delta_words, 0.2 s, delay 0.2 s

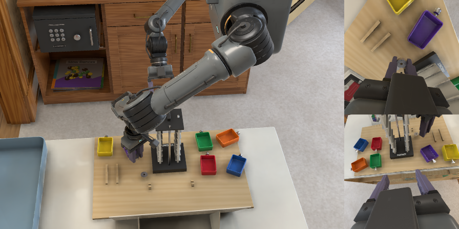R -21 1293 1358, 11 71 -70, -99 0 -16, 74. L -119 1372 1115, -1 100 0, 70 1 71, 26. Base. Camera 1449, 1 72 70, 100 -1 0

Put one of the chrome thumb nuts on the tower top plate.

R right 1 L left 19 up 99 near 2 tipaway 0 close 26 B500500500
